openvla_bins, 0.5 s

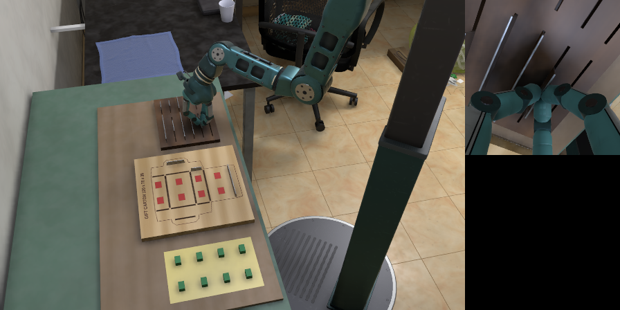R -96 -108 1475, 0 71 71, 98 -15 15, 0, tips 0 -11 152, 6 4 152, -7 4 152. Base. Camera 1016, 0 -70 -71

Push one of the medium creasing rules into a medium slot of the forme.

127 117 111 130 120 121 31 128 134 123 119 123 120 137 123 120 128 128 128
